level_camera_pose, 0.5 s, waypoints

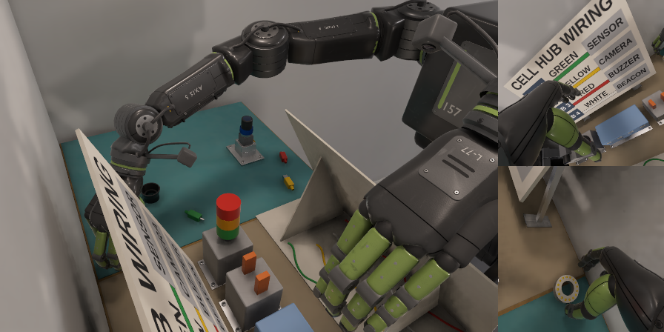R -189 534 402, 0 100 0, -34 0 -94, 70, tips 15 4 124, 24 89 125, 6 89 126, -10 40 66, -21 39 60. L 133 266 189, 0 100 0, 87 0 50, 96, tips 15 12 123, 21 -106 124, 4 -106 125, -13 -107 122, -28 -104 102. Base. Camera 588, 4 64 77, 100 -6 0
R453633351500600500466500406070t500500500i500500500m500500500r500500500l500500500 L533567297500600500587500550096t500500500i500500500m500500500r500500500l500500500 B500500500

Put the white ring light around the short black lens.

R452636350500600500466500406070m500501500 L533566297500600500587500550096
